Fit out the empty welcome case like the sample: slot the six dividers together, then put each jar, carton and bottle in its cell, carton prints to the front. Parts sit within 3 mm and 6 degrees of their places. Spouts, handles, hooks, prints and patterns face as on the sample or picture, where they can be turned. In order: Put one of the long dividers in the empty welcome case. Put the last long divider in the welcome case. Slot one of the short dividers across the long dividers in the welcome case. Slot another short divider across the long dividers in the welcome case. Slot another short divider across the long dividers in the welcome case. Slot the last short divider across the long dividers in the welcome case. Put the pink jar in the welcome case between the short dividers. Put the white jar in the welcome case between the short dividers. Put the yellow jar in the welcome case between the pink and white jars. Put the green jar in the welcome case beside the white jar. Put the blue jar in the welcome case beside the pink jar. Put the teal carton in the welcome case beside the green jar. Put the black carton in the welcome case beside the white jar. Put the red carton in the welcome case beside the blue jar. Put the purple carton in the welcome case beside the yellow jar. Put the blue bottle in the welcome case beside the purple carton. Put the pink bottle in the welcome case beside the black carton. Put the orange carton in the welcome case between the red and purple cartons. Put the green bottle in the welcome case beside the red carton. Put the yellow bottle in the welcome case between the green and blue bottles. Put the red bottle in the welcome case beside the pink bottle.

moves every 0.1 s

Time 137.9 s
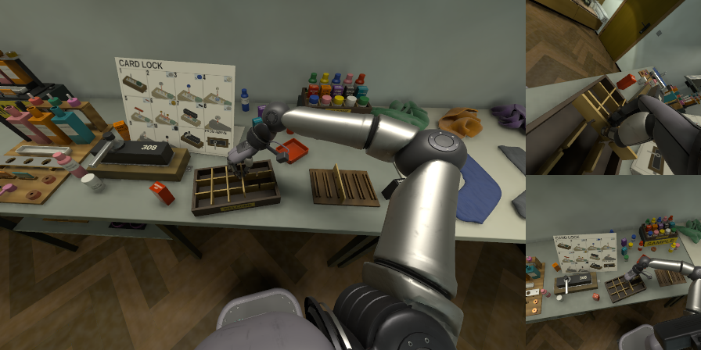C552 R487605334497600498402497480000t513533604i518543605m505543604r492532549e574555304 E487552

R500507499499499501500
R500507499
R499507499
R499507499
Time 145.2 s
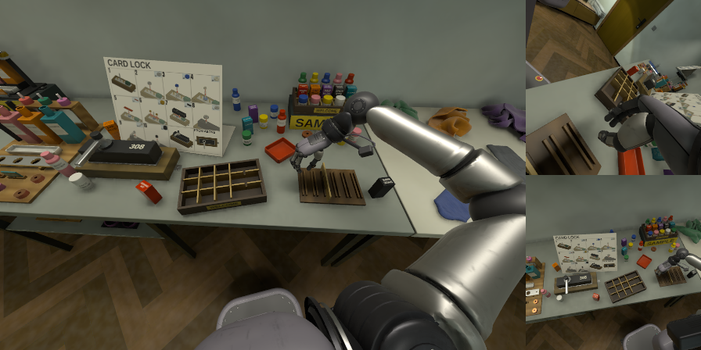C552 R536599335498600499400498491015t513525604i520553605m505554605r492534555e601564280 E487552

R555508502501514498500
R545512502501512498500
R529514501500508498500
R516513501
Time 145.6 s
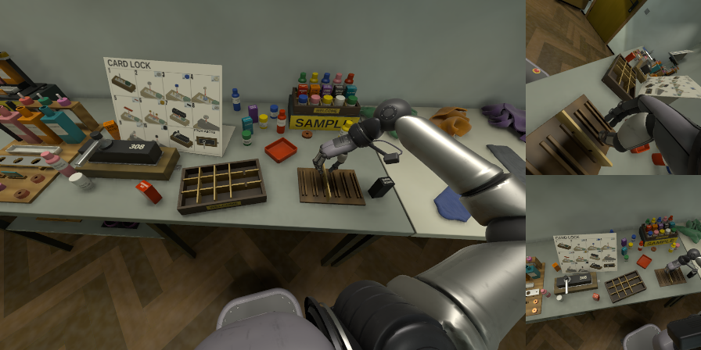C552 R551602336499600500400499504015t513525604i520553605m505554605r492534555e605569272 E487552

R506508500
hold
hold
hold
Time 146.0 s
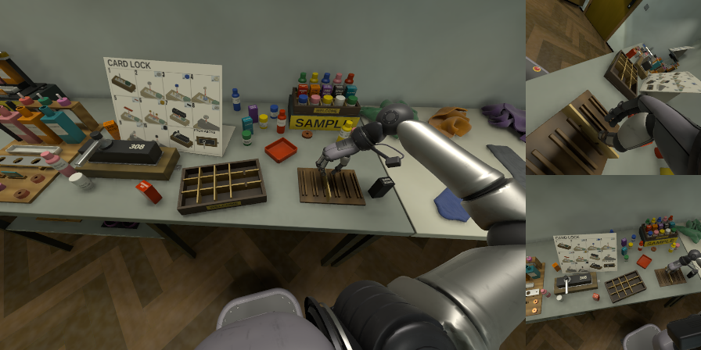C552 R553604336500600500400500506015t513525604i520553605m505554605r492534555e606570271 E487552

hold
R501508499
R502516498
R502521498
R501522499
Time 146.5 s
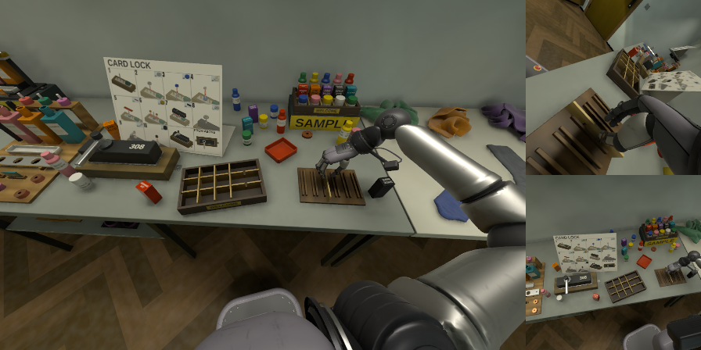C552 R554608336500600500400500506015t513525604i520553605m505554605r492534555e606571270 E487552

R500519499
R500515500
R500510499
hold
